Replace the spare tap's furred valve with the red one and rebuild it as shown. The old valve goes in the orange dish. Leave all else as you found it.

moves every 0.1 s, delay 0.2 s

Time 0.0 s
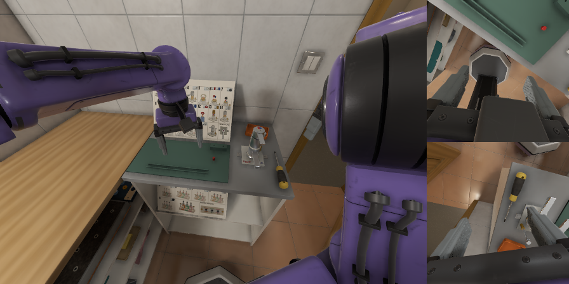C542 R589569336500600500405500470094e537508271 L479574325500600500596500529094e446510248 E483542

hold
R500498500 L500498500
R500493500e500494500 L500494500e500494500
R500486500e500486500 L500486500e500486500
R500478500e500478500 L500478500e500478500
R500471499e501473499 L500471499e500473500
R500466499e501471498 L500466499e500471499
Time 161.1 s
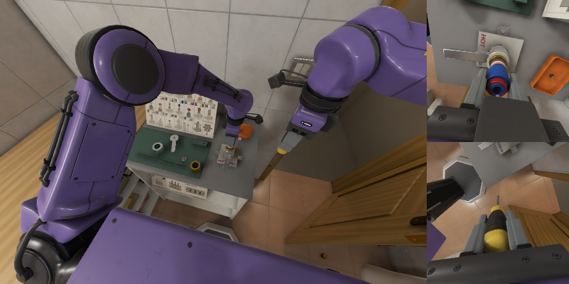C555 R551573303500600500554500584030e613521246 L523626343500600500525500597037e470522300 E514554

L499507500
L499508500
L500508500
L500508500
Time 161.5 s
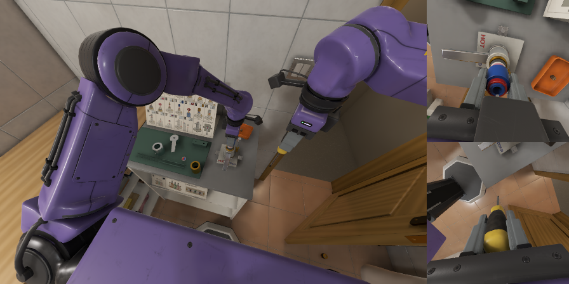C555 R551573303500600500554500584030e613521246 L523628343500600500525500597037e471523300 E514554

L500507500
L500507500
L500507500
L500508500
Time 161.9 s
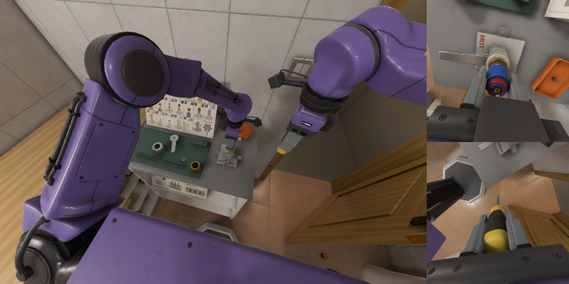C555 R551573303500600500554500584030e613521246 L523631343500600500525500597037e472525301 E514554

L500508500
L500508500
L500508500
L500507500e499505504
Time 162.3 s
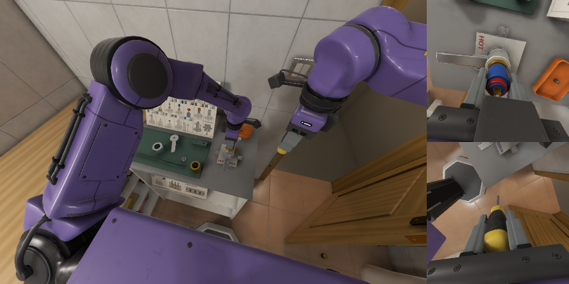C555 R551573303500600500554500584030e613521246 L523633343500600500525500597037e472526301 E514554

L499507500
hold
hold
L500500500
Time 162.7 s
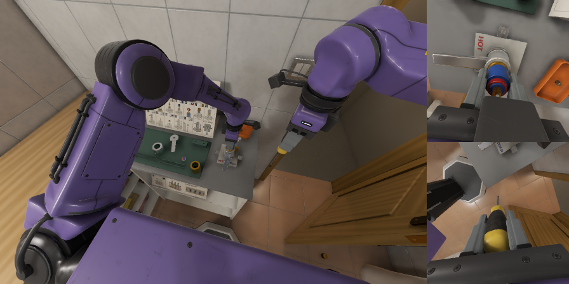C555 R551573303500600500554500584030e613521246 L523635343500600500525500597037e473527302 E514554

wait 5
L500500500500500500515
hold
hold
hold
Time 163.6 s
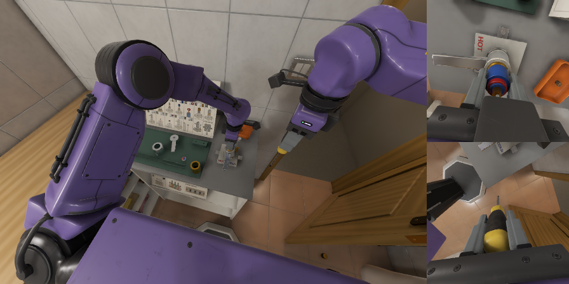C555 R551573303500600500554500584030e613521246 L523635343500600500525500597039e472527302 E514554

L499498499
L500488499
L500476499
L500464500
L499458499
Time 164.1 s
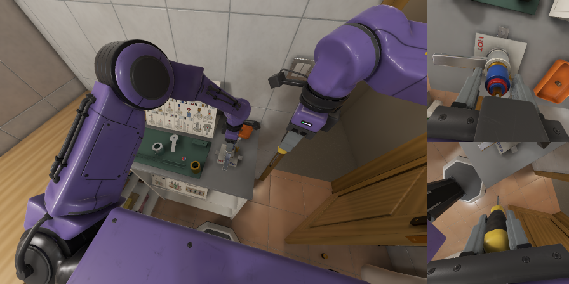C555 R551573303500600500554500584030e613521246 L523635343500600500525500597052e472527302 E514554

L493462496
L485471492
L468483484
L453493476e465474485
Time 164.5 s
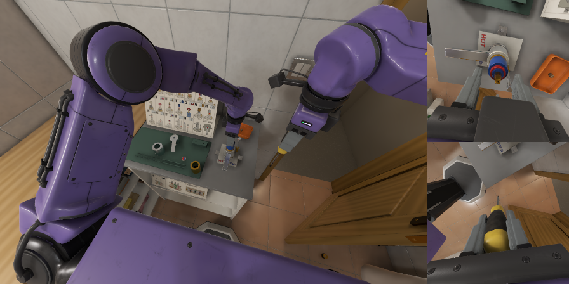C555 R551573303500600500554500584030e613521246 L522623343500600500525500597052e469521298 E514554

L440502470e459474483
L434511466e459477483
L434521465e464483485
L436530466e472489490
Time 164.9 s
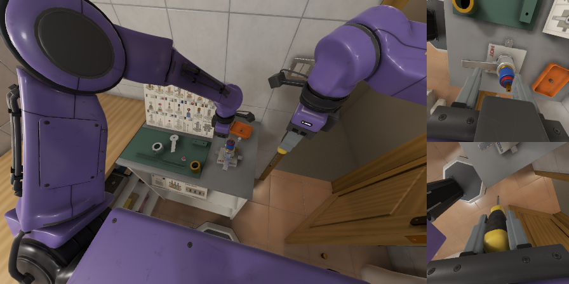C555 R551573303500600500554500584030e613521246 L510619337500600500525500597052e460513293 E514554

L444541470e485498500
L453549475e498506509
L468549483e510512516
L481543490e515515518
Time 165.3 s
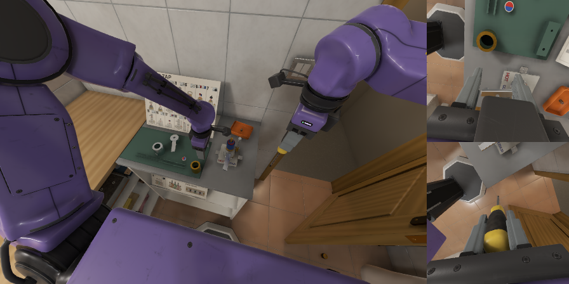C555 R551573303500600500554500584030e613521246 L490627327500600500525499597052e450508290 E514554

L491528495
hold
hold
hold
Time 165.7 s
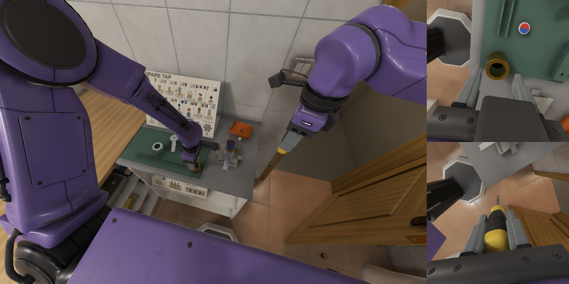C555 R551573302500600500554500584030e613521246 L482641322500600500525500597052e453512295 E514554

hold
hold
L500508501
L500515501
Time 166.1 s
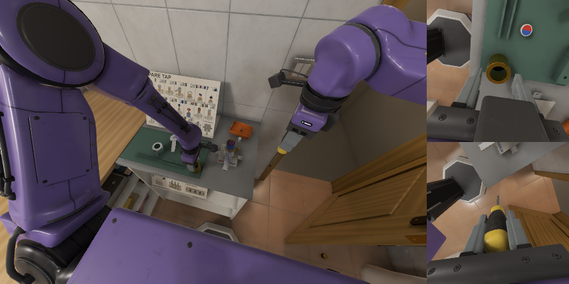C555 R551573303500600500554500584030e613521246 L482643322500600500525500597052e454513296 E514554

L500522501
L500523500
L500517500
L500510500500500500460
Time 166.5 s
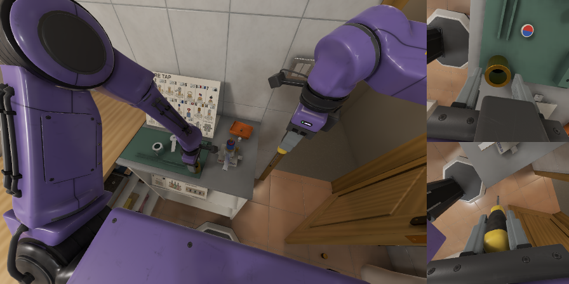C555 R551573303500600500554500584030e613521246 L482646322500600500525500597052e456515298 E514554

L500503500501500500460
L500500500501500500460
L500500500500500500490
L500499500500500500490
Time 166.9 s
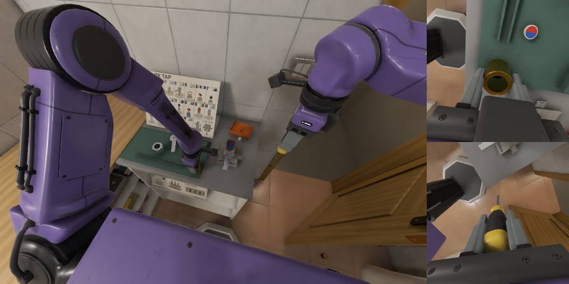C555 R551573303500600500554500584030e613521246 L482650322500600500525500597045e459518300 E514554

L501489500500500500490
L504475501
L512456505e477478480
L521442510e474476477
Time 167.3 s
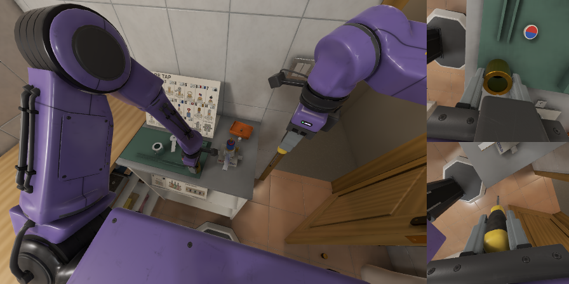C555 R551573302500600500554500584030e613521246 L482650322500600500525500597045e459517299 E514554

L533436517
L542437522
L551442526
L557448529
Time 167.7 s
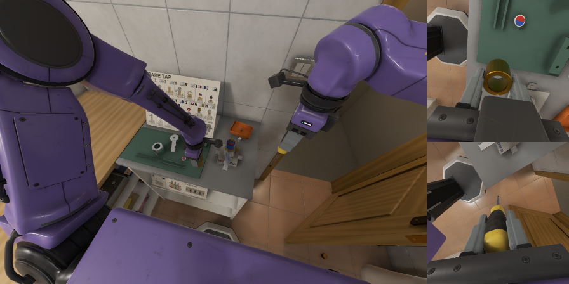C555 R551573303500600500554500584030e613521246 L487635325500600501525499597045e452510293 E514554

L562455531
L564463532e528515511
L560476529500500499500
L552489525
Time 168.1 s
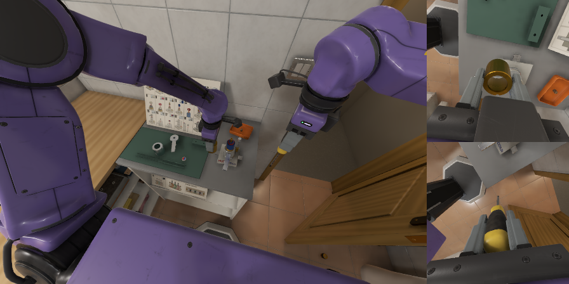C555 R551573303500600500554500584030e613521246 L503618333499600500525500597045e455509290 E514554

L536506518
L521519510
L508528504
L501529501
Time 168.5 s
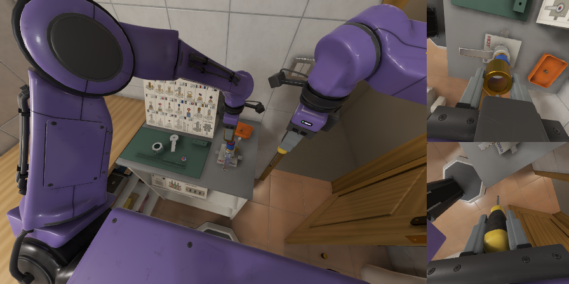C555 R551573302500600500554500584030e613521246 L521612342499600500525500597045e465516295 E514554

L499521500
L499512500
hold
hold
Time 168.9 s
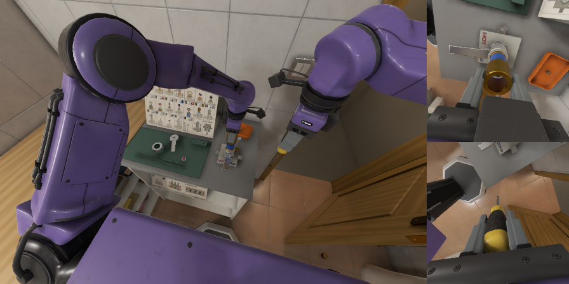C555 R551573302500600500554500584030e613521246 L523621343500600500525500597045e469520298 E514554

hold
hold
L500501500
L500504500
L500506500
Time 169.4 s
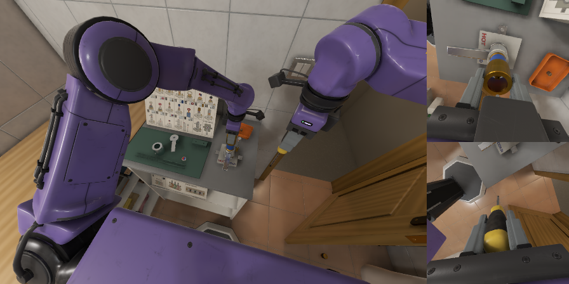C555 R551573303500600500554500584030e613521246 L523622343500600500525500597045e469520298 E514554

L500507500
L500507499
L500507499
L499507499
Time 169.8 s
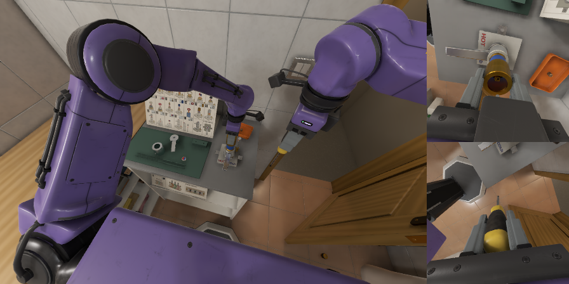C555 R551573303500600500554500584030e613521246 L523624343500600500525500597045e470521298 E514554

L499507500
L500507500
L500507500
L500507500
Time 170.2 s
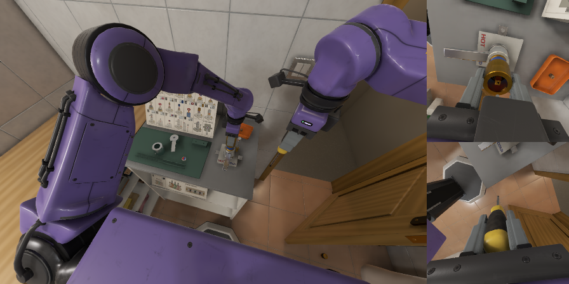C555 R551573303500600500554500584030e613521246 L523626343500600500525500597045e470522299 E514554

L500508500
L500508499e500505505
L500507499
L500507499
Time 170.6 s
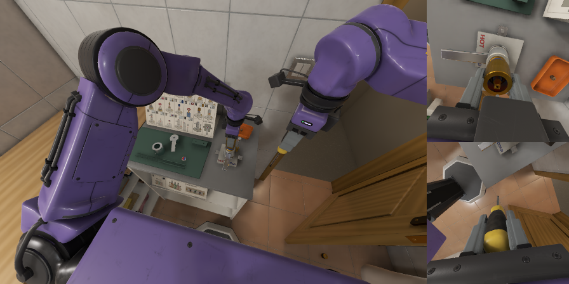C555 R551573303500600500554500584030e613521246 L523628343500600500525500597045e471523300 E514554

L500507500
L500507500
L500505500
hold
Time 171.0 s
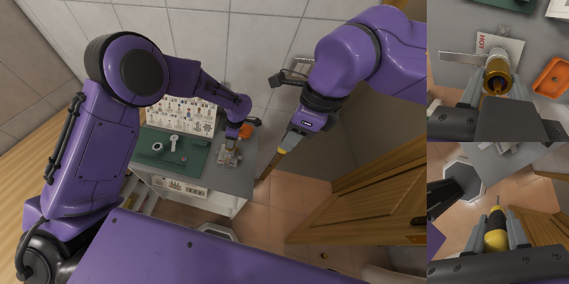C555 R551573303500600500554500584030e613521246 L523631343500600500525500597045e471524301 E514554

L500499500
hold
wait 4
L499500500500525500500
L499500500500550500500
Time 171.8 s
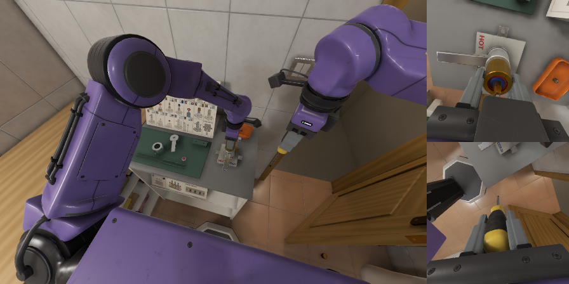C555 R551573303500600500554500584030e613521246 L523632343500600500525500597045e472525301 E514554

L499501500500572500500e475512521
L499501500500580500500
L500501500499581500500
L500501500499582500500e473521522
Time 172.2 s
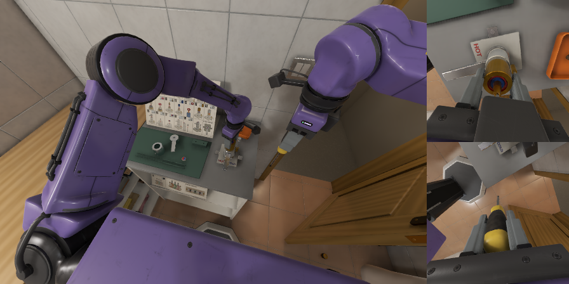C555 R551573303500600500554500584030e613521246 L523632343500600501576500565045e466528306 E514554

L500501500499582500500
L500501500499582500500e474525520
L500501500499582500500
L500501500500582500500e479527517
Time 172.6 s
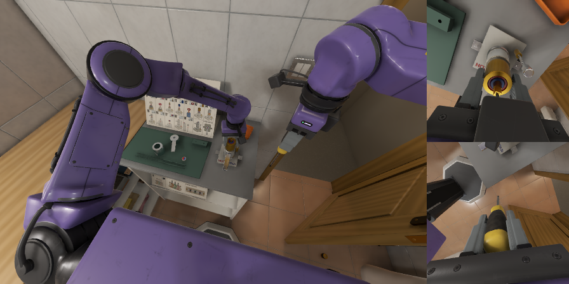C555 R551573303500600500554500584030e613521246 L523632343500600500598500481045e458534312 E514554

L500501500500582500500
L500501500500583500500e482528514
L500501500500583500500
L500501500500583500500e485528511
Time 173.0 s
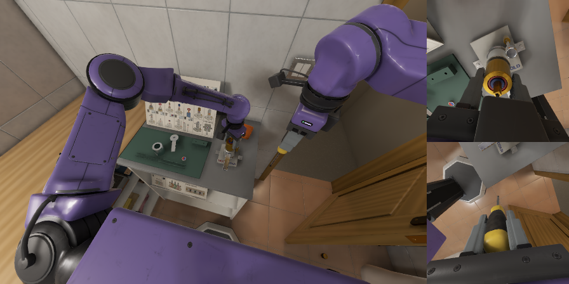C555 R551573303500600500554500584030e613521246 L523632343500600500546500411045e451542317 E514554

L500501499500582500500
L500501499500582500500e488526508
L501501499499582500500
L501501499499583500500e491527506
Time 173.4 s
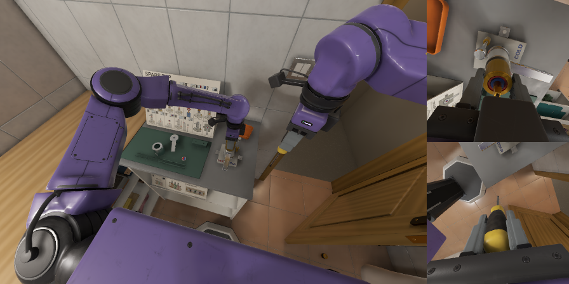C555 R551573303500600500554500584030e613521246 L523632343500600500470500405045e448548319 E514554

L501501499499583500500
L501501499499583500500e494528505
L501501499499582500500
L500501499499582500500e495525503
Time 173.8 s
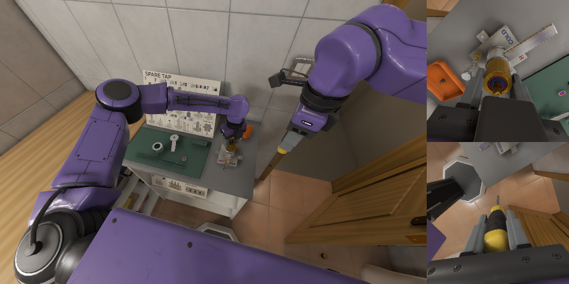C555 R551573303500600500554500584030e613521246 L523632344500600501407500464045e445555321 E514554

L500501499500582500500
L500501499500579500500e498523502
L500501499500558500500
hold
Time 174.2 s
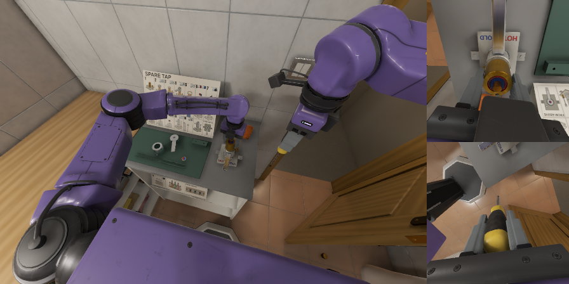C555 R551573303500600500554500584030e613521246 L523632344500600500420500559045e442565322 E514554

L500501499500513500500
hold
hold
hold
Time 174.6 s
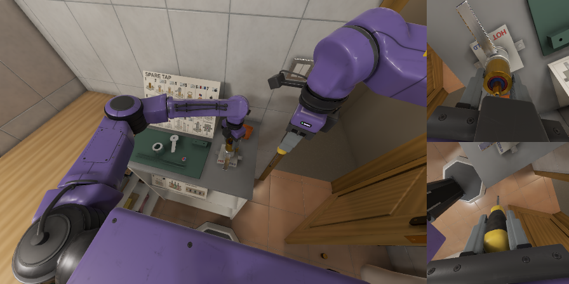C555 R551574303500600500554500584030e613521246 L523633344500600500440500580045e442568323 E514554

L500499500
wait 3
L500501499500475500510
L500501499500450500507e504488500
L500501499500428500500
L500500500500420500500e506480499
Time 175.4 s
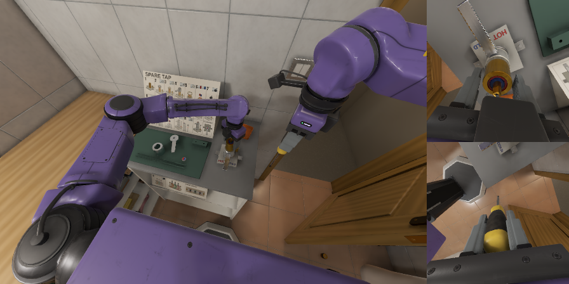C555 R551574303500600500554500584030e613521246 L523633343500600500426500567052e442566322 E514554

L500500500500418500500
L500500500500418500500e505477497
L499500500500418500500e507478497
L500500500500418500500
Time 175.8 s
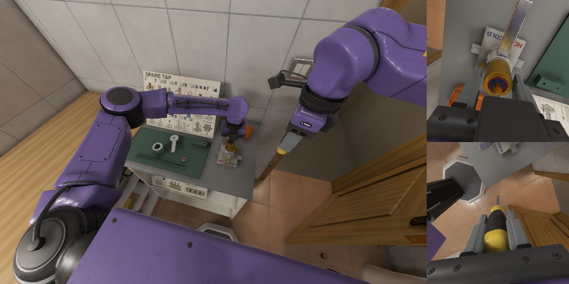C555 R551574303500600500554500584030e613522246 L523633343500600500400500498052e443561322 E514554

L500499500500417500500e509476495
L500499500500417500500
L500499500500417500500e511477494
L499500500500418500500
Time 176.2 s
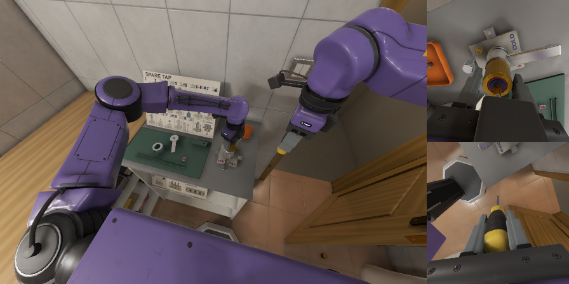C555 R551574303500600500554500584030e613521246 L523633343500600500449500414052e446552320 E514554

L499500500500418500500e513477492
L499499500500418500500
L500499500500417500500e516476489
L500499500500417500500
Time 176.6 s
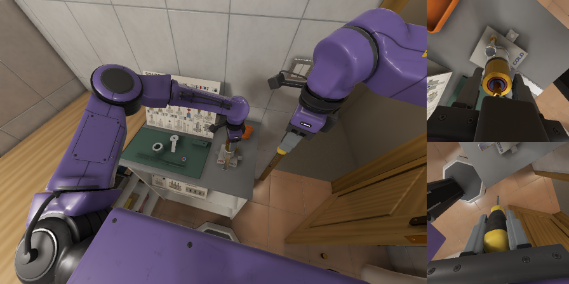C555 R551574303500600500554500584030e613522246 L523633343500600500535500406052e450544318 E514554

L500499500500417500500
L500499501500418500500e521477485
L500499501500418500500
L500500501500418500500
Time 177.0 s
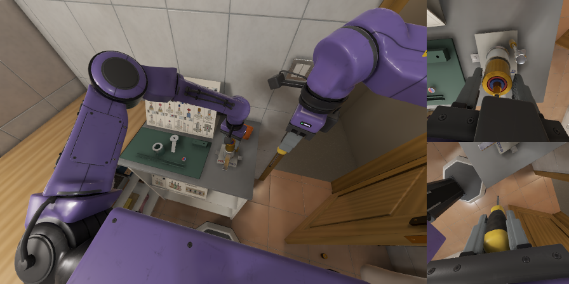C555 R551574303500600500554500584030e613522246 L523633343500600500591500459052e455538315 E514554

L499500500500418500500e524481481
L499499500501418500500
L500499500501418500500e524485480
L500499500501426500460
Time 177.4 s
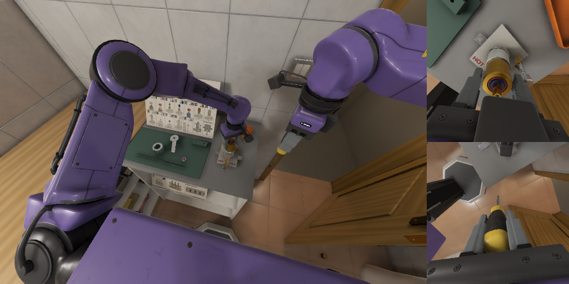C555 R551574303500600500554500584030e613522246 L523633343500600500583500556052e464530308 E514554

L500500500500467500460
L500500500500516500460
L500500500500557500490e480510516
L500500500500576500490
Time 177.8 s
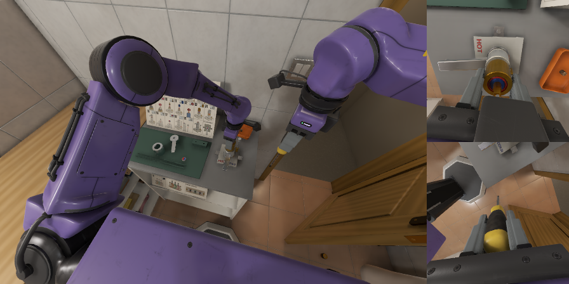C555 R551574303500600500554500584030e613521246 L523633343500600500541500591045e469527304 E514554

L500500500499581500490
L500500500499582500500e472521521
L500500500499582500500
L500500500499582500500
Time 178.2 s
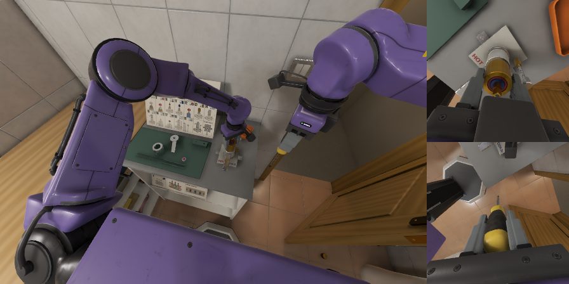C555 R551574302500600500554500584030e613522246 L523633343500600501593500536045e464530308 E514554

L500500500499582500500e477525517
L500500500499582500500
L500500499499583500500e479528515
L500500499500583500500
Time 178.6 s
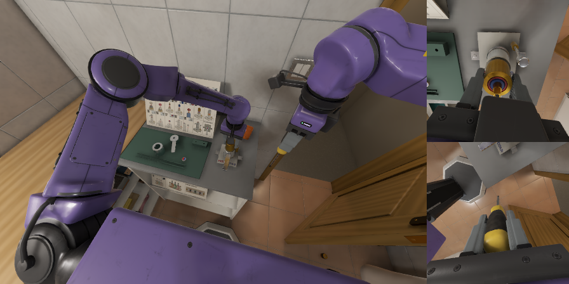C555 R551574303500600500554500584030e613522246 L523633343500600500586500450044e456537314 E514554

L500500499499583500500
L500500499499582500500e486528510
L500500499499582500500
L500500499499582500500
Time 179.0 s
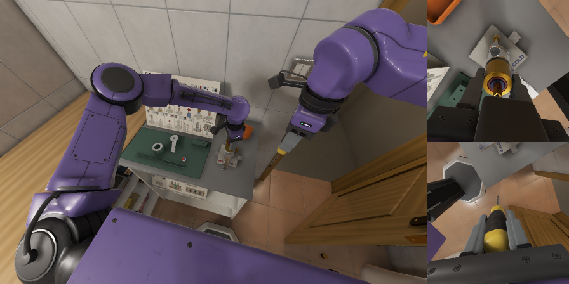C555 R551574302500600500554500584030e613522246 L523633343500600501514501401044e450545318 E514554

L500500499499582500500e489525506
L500500499499582500500
L500500499499583500500e491527505
L500500499499583500500
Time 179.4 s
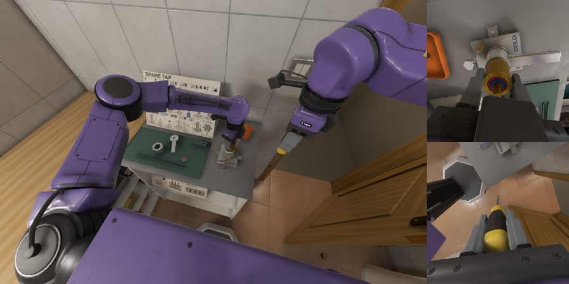C555 R551574302500600500554500584030e613521246 L523633343500600501424500435044e445555321 E514554

L500500499499583500500e493525503
L500500499499582500500
L500500499500582500500e496524502
L501500499500578500500
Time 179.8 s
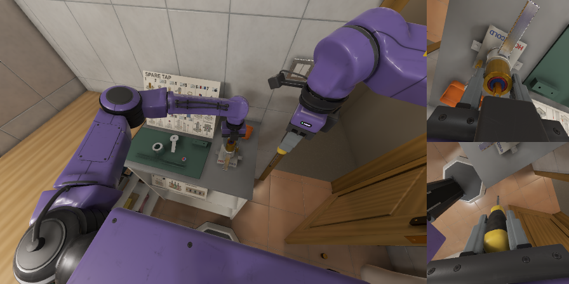C555 R551574302500600500554500584030e613521246 L523633343500600500400500508044e443560322 E514554

L501500499500558500500
hold
hold
hold
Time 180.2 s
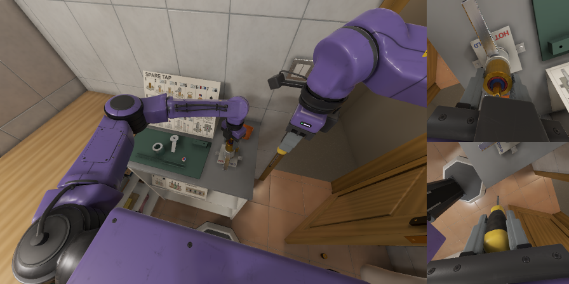C555 R551574302500600500554500584030e613522246 L523633343500600500435500576044e442567322 E514554

L501500499500501500500
hold
hold
L500500499500475500510e501496500
L500500499500450500507
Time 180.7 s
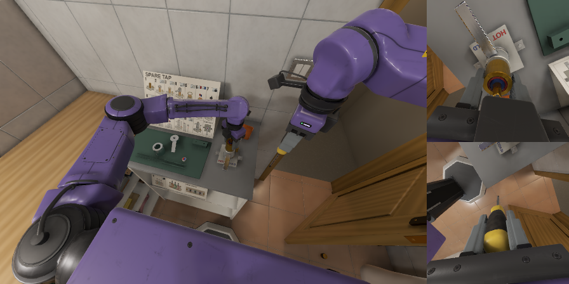C555 R551574302500600500554500584030e613522246 L523633343500600500440500580044e442568322 E514554

L500500499500428500500e502482499
L500500500500420500500
L500500500500418500500e504479498
L499500501500418500500
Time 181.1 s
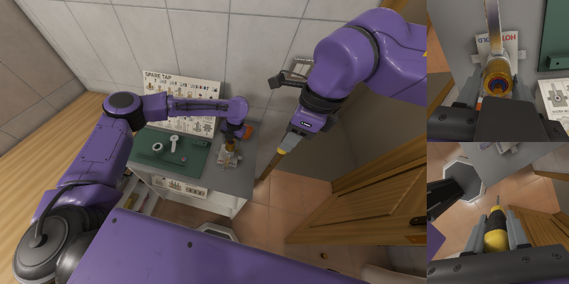C555 R551574303500600500554500584030e613522246 L523633343500600500409500541051e442565322 E514554

L499500501500418500500e506479497
L500499500500418500500
L500499500500417500500e509479496
L500499500500417500500
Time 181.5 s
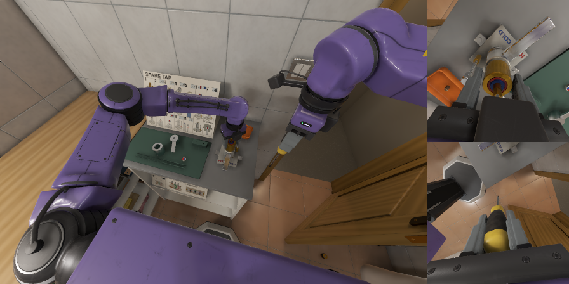C555 R551574303500600500554500584030e613521246 L523633343500600500416500445051e445556321 E514554

L499500500500417500500
L499500500500418500500e512476493
L499499500500418500500
L500499500500418500500e514477491
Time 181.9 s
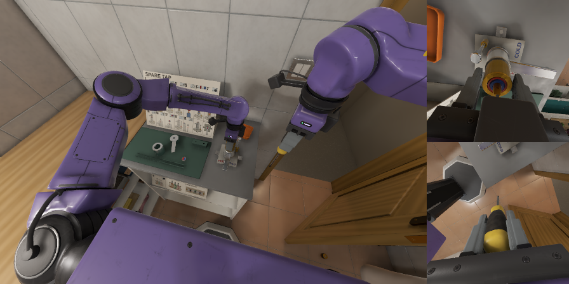C555 R551574303500600500554500584030e613521246 L523633343500600500480500402051e447550320 E514554

L500499501500417500500
L500499501500417500500e517477488
L500499500500418500500
L500499500500418500500
